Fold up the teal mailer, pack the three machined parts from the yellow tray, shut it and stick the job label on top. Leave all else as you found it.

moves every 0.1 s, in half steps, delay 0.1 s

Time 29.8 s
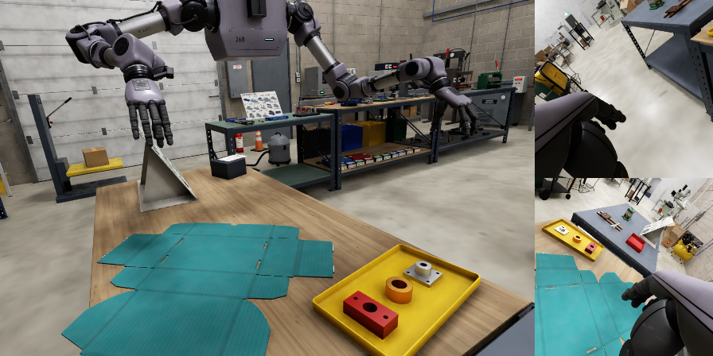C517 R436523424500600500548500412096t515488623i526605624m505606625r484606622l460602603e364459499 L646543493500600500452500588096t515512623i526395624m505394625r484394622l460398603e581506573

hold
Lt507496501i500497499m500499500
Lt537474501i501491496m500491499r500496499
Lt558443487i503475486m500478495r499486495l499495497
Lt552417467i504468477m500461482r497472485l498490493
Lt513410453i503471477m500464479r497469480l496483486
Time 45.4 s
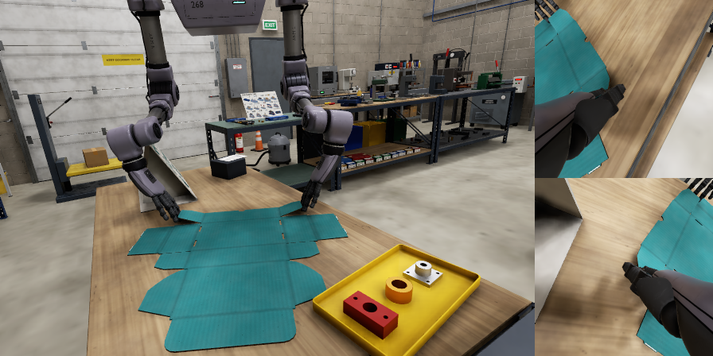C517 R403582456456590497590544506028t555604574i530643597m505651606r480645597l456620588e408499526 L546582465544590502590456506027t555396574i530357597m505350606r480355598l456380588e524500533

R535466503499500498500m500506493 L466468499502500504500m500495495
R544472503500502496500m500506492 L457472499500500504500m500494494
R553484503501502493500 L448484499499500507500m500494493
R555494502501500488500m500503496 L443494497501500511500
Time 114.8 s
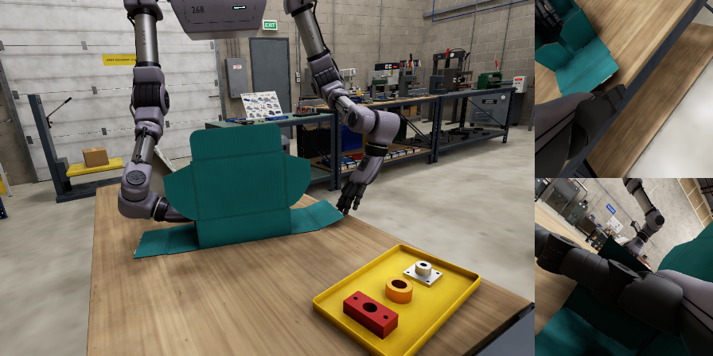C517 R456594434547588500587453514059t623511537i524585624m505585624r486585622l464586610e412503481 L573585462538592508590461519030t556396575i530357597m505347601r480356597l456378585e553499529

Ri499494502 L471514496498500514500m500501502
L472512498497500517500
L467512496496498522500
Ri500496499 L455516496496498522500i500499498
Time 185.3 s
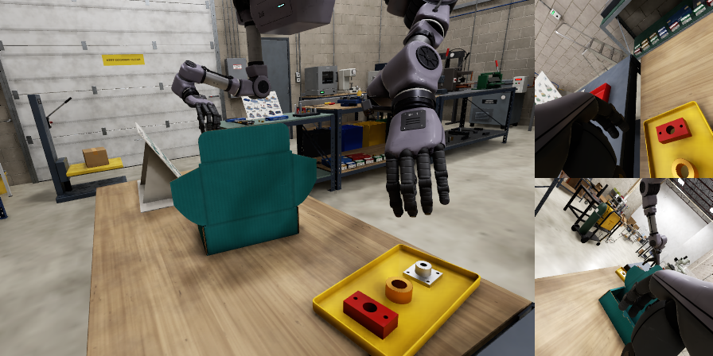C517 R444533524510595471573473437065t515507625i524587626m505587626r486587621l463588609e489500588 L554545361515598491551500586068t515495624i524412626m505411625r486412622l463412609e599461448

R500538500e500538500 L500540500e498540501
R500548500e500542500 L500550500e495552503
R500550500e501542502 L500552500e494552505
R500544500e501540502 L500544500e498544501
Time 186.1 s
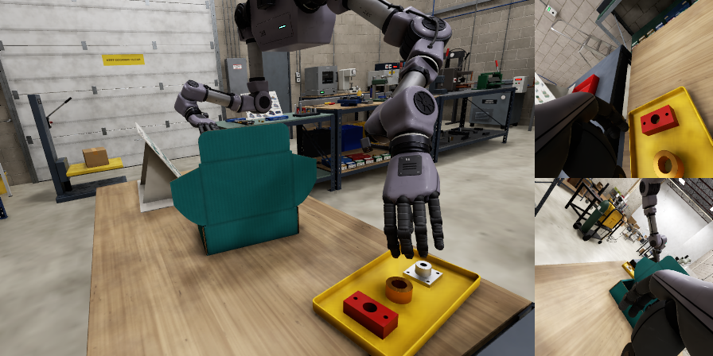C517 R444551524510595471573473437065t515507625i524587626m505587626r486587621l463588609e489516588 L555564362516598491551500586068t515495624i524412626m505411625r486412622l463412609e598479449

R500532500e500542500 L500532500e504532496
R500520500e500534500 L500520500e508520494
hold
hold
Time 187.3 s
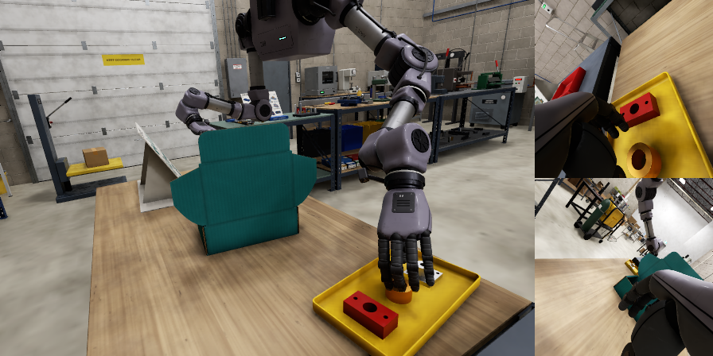C517 R444557525510595471573473437065t515507625i524587626m505587626r486587621l463588609e489525588 L553580363514599492552500586068t515495624i524412626m505411625r486412622l463412609e593495452

L500526500
hold
L502500499
hold
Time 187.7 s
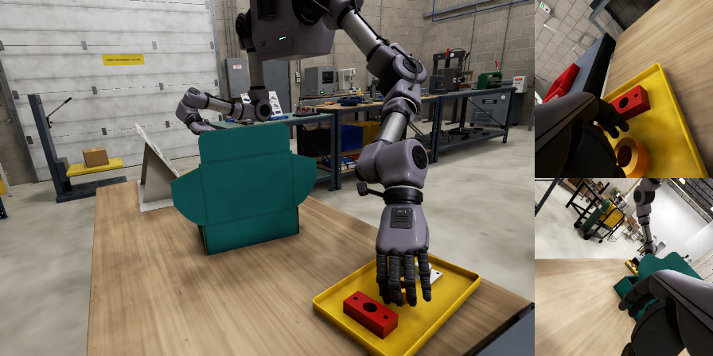C517 R444557524510595471573473437065t515507625i524587626m505587626r486587621l463588609e489525588 L553586363515599491552500586068t515495624i524412626m505411625r486412622l463412609e587500453

hold
hold
L500506500t500498500i500501500m500501500r500501500l500501500
L500510500t500495500i500504500m500505500r500504500l501504500
L498508501t500495500i500505500l501504500
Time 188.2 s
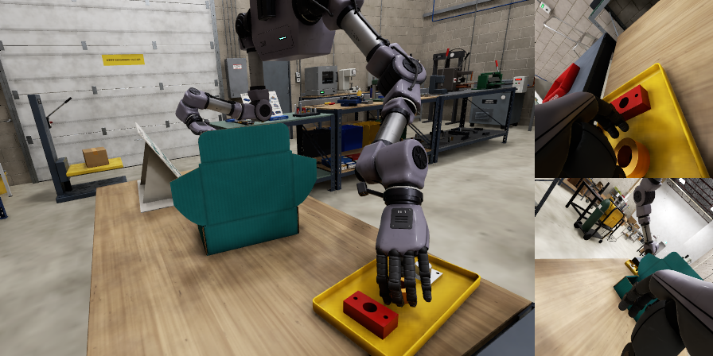C517 R444557524510595471573473437065t515507625i524587626m505587626r486587621l463588609e489525588 L553586362515599491552500586068t515495624i524412626m505411625r486412622l463412609e587501454

Lt500495500i500505500m500505500r500504500l501504500
Lt500496500i500505500m500505500r500505500l501504500
Lt500496500i500505500m500505500r500505500l501504500
Lt500496500i500505500m500505500r500505500l501504500
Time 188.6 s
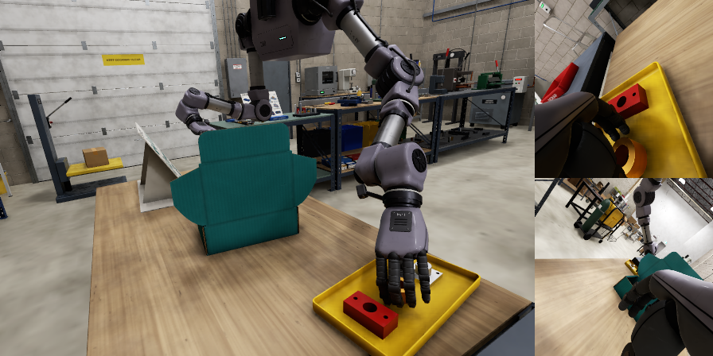C517 R444557524510595471573473437065t515507625i524587626m505587626r486587621l463588609e489525588 L553587363515599491552500586056t515489624i524418625m505417625r486417622l465418610e586501454

Lt500496500i500505500m500505500r500505500l501504500
Lt500496500i500505500m500505500r500505500l501504500
Lt500496500i500505500m500505500r500506500l501504500
Lt500496500i500505500m500505500r501506500l501504500
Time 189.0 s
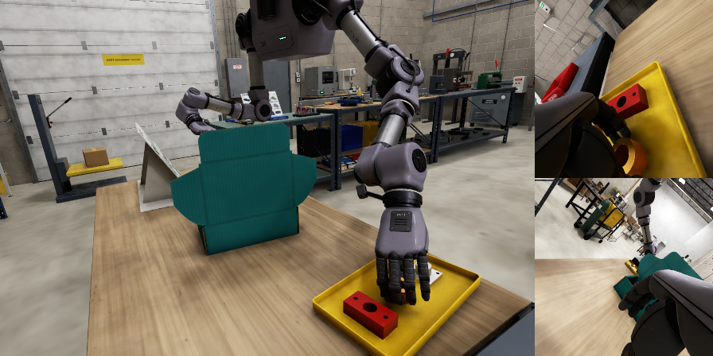C517 R444557524510595471573473437065t515507625i524587626m505587626r486587621l463588609e489525588 L553587363515599491552500586045t515484624i523424626m505424625r487423622l466423610e586501454

Lt500496500i499505500m500505500r501506500l501504500
Lt500499500i499505500m500501500r501506500l501504500
Lt501488498i500506499m500503499l501506500
Lt502474494i499512497m500506498
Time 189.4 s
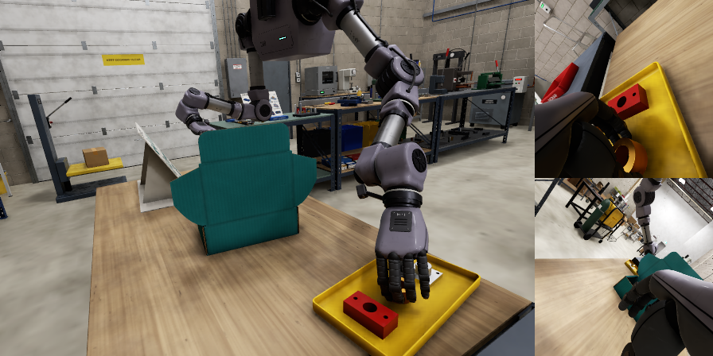C517 R444557524510595471573473437065t515507625i524587626m505587626r486587621l463588609e489525588 L553587362515599491552500586039t515482625i523428626m505427626r487431622l467428610e586501454

Lt503464488i499517495m500510497
L500498500t502473492i499514496m500508497
L502480499t502478494i499512496
L502460499
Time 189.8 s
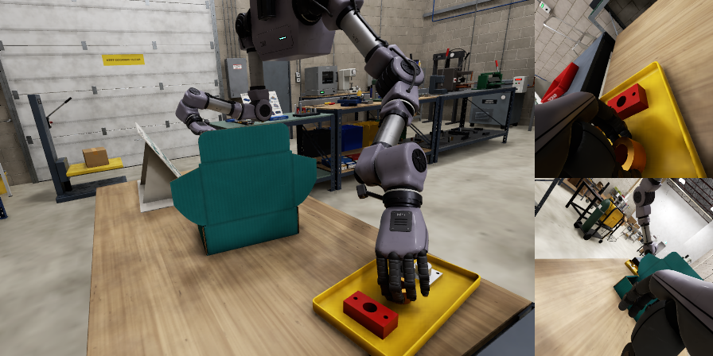C517 R444557524510595471573473437065t515507625i524587626m505587626r486587621l463588609e489525588 L553587363515599491552500586036t514478624i523428626m505426626r487433622l468432610e586501454

L501438497t503476493i499515496m500511497
L499430498t504472492i499517496m500511497
L499450507t504469490i499519495m500512496
L501476520500502500500
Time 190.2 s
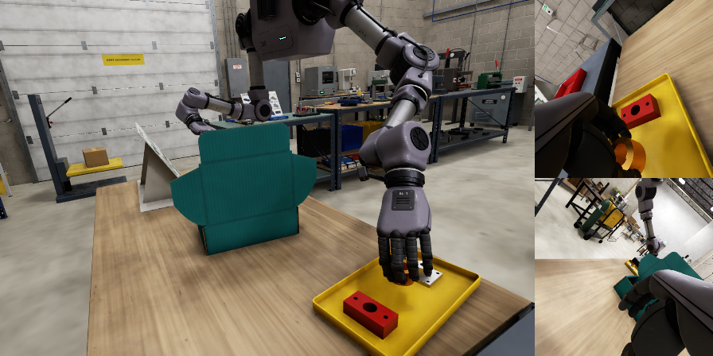C517 R444557524510595471573473437065t515507625i524587626m505587626r486587621l463588609e489525588 L553576363515598491552500586036t514478624i523428625m505426626r487433622l468432610e596492451

L505492538500504500500
L508496552500504500500
L510496564500506500500
L510498578500508500500
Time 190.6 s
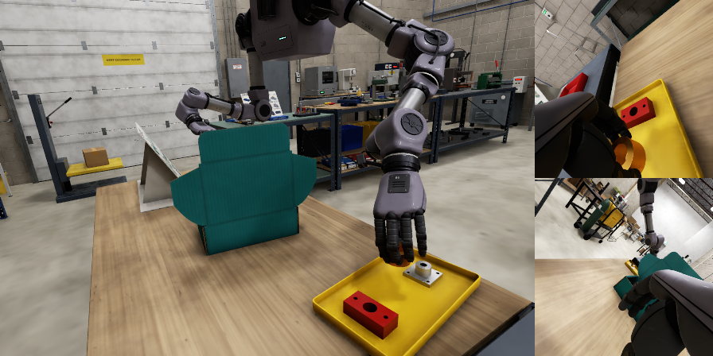C517 R444557524510595471573473437065t515507625i524587626m505587626r486587621l463588609e489525588 L554572370515598490553500585036t515478624i523428625m505426625r487433622l468432610e603485452

L510498591501510502500
L509498598503510501500
L507498604503510501500
L506498605500510500500
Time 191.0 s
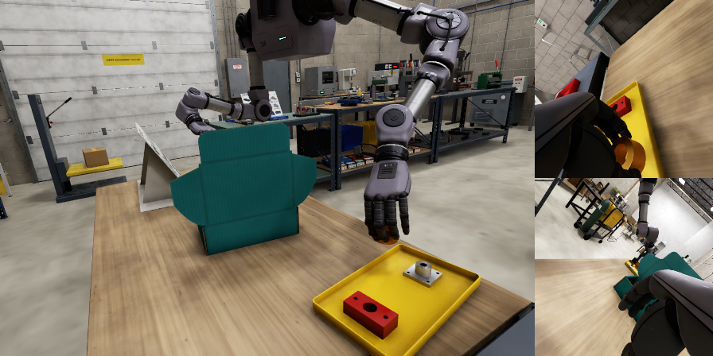C517 R444557524510595471573473437065t515507625i524587626m505587626r486587621l463588609e489525588 L556572389514598489559500581036t515478624i523428625m505426625r487433622l468432610e613474455

L503498608500512500500
L499498606503512501500
L491498603503512501500
L488498596502512499500
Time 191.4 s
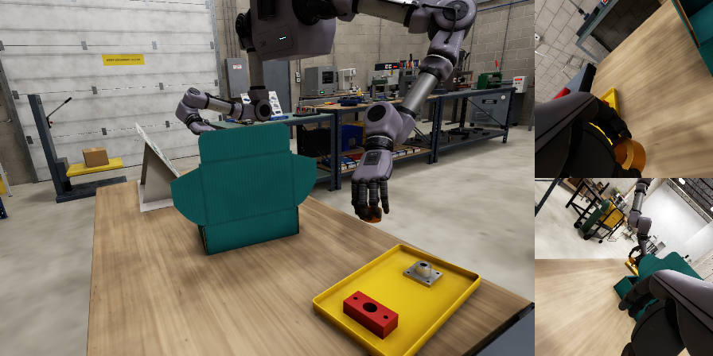C517 R444557524510595471573473437065t515507625i524587626m505587626r486587621l463588609e489525588 L556571412513598488566501575036t515478624i523428625m505426625r487433622l468432610e619468460

L481496590502512499500
L474494582500512500500
L464490576500512500500
L455484576501514502500
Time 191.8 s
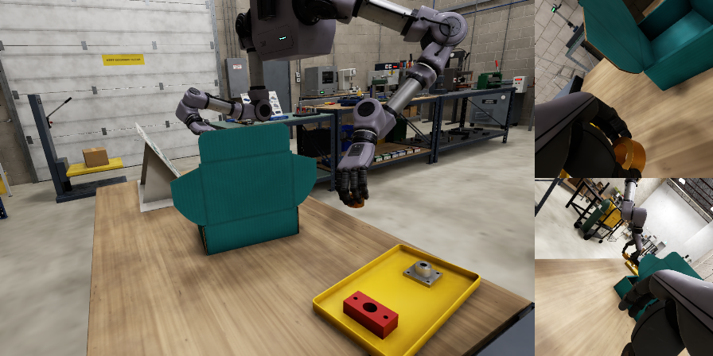C517 R444557524510595471573473437065t515507625i524587626m505587626r486587621l463588609e489525588 L551571432512598487572500569036t515478624i523428625m505426625r487433622l468432610e624475479

L447480573501516502500
L444476566500516500500
L446478554502516499500
L449480541502516499500
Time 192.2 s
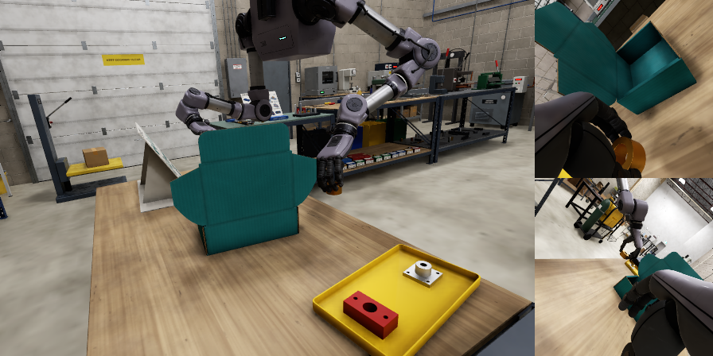C517 R444557524510595471573473437065t515507625i524587626m505587626r486587621l463588609e489525588 L538566449510598486580500560036t515478624i523429625m505426625r487433622l468432610e617489510

L451486518500516500500
L445488503500516500500
L438490489500514500500t505469490m500513496
L429492480500514500500
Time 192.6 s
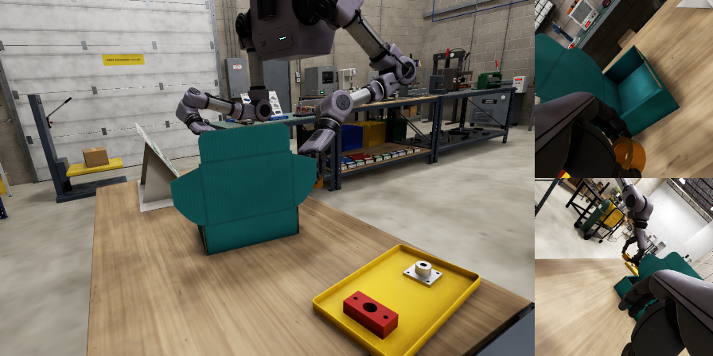C517 R444557524510595471573473437065t515507625i524587626m505587626r486587621l463588609e489525588 L528564453509598485586500551036t515478624i523429625m505426625r487433622l468432610e609497517

L424494478500514500500
L422494479500512500500
L419496482500510500500
L417500486500508500500
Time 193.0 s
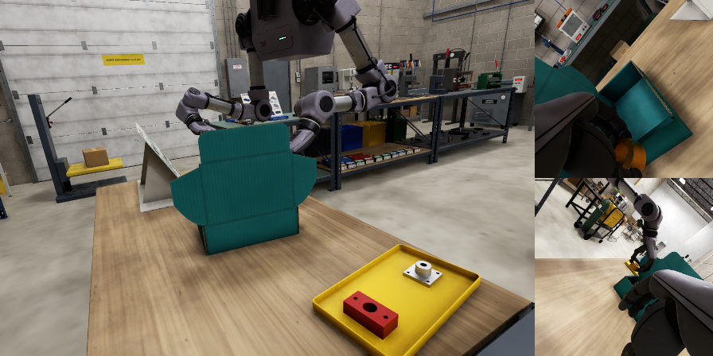C517 R444557524510595471573473437065t515507625i524587626m505587626r486587621l463588609e489525588 L510562448507598484591500542036t516478624i523428625m505426625r487433622l468432610e588513515

L407504489500506500500
L403506490500506500500
L409506492500506500500
L418510492500506500500
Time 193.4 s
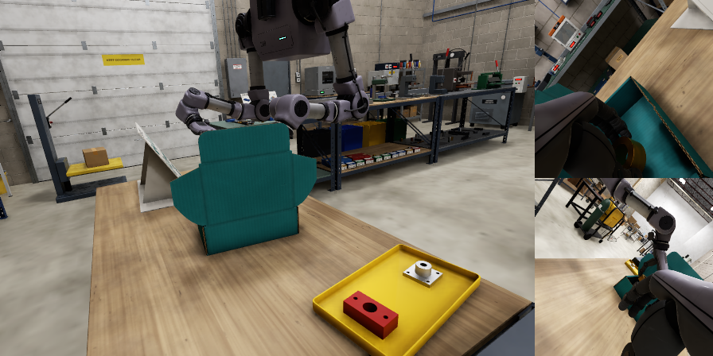C517 R444557524510595471573473437065t515507625i524587626m505587626r486587621l463588609e489525588 L490564445507598484593500537036t516478624i523428625m505426625r487433622l468432610e564522516

L439514495
L461518497
L482534500
L493552499
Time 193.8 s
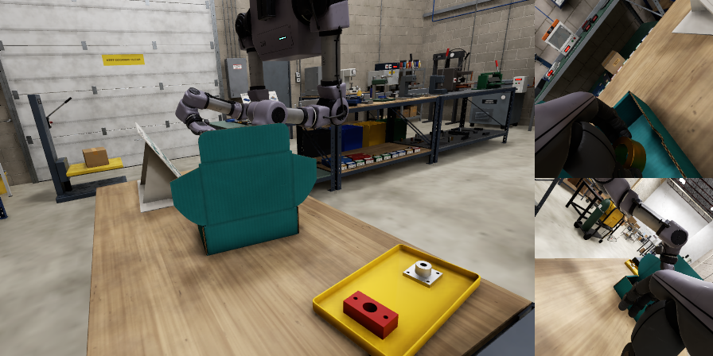C517 R444557524510595471573473437065t515507625i524587626m505587626r486587621l463588609e489525588 L478568444507598484594499535036t516478624i523428625m505426625r487433622l468432610e554523515

L500568500
L502572499
L502564499
L500544500
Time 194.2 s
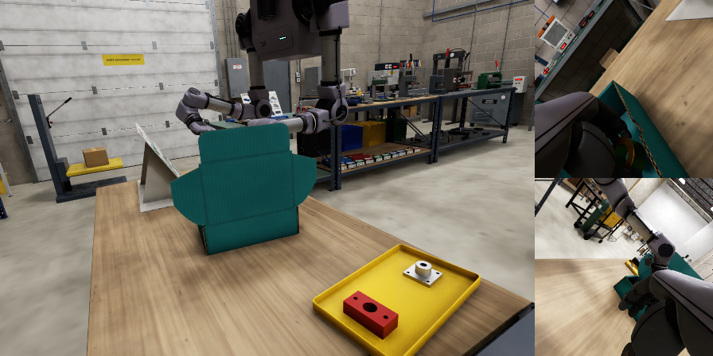C517 R444557524510595471573473437065t515507625i524587626m505587626r486587621l463588609e489525588 L478581444507598484594499535036t516478624i523428625m505426625r487433622l468432610e554523514

L500524500
hold
hold
hold
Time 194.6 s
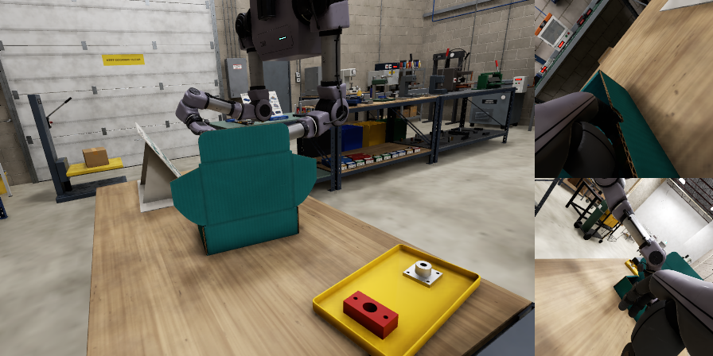C517 R444557524510595471573473437065t515507625i524587626m505587626r486587621l463588609e489525588 L478587443506598484594500535036t516478624i523428625m505426625r487433622l468432610e554523513

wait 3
L498498501
hold
hold
L499498498
hold
Lt501484496i499509498m500506498
Lt501500500i500501500m500501500
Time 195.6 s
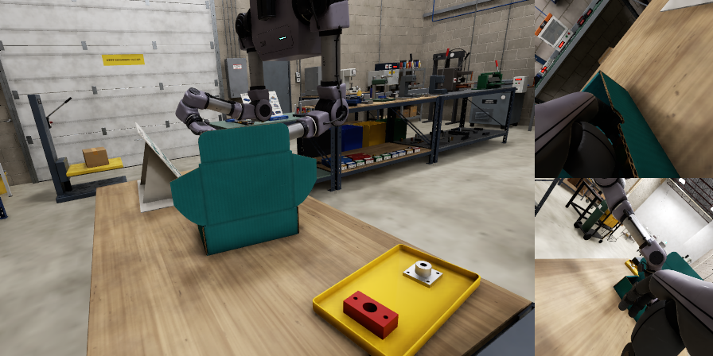C517 R444557524510595471573473437065t515507625i524587626m505587626r486587621l463588609e489525588 L478587443506598484594500535036t516478624i523428625m505426625r487433622l468432610e554523513

Lt500501500i500499500m500499500r500499500l500499500
hold
Lt500499500i500499500m500499500r500498500l500498500
Lt500500499i500499500m500499500r500498500l500498500
Lt500504500i500495500m500495500r499494500l499495500
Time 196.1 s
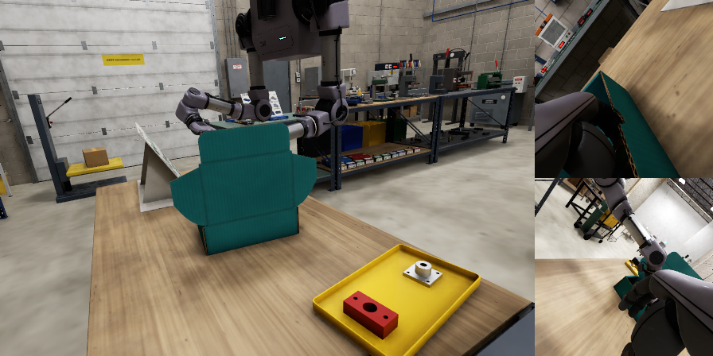C517 R444557524510595471573473437065t515507625i524587626m505587626r486587621l463588609e489525588 L478587443506598484594500535040t516481624i523427625m505425626r487432622l467432610e554523513

Lt499509500i501491500m500492500r499489500l498489500
Lt499511500i501490500m500490500r499485500l497486500
Lt499507500m500494500
Lt500503500i500497500m500498500
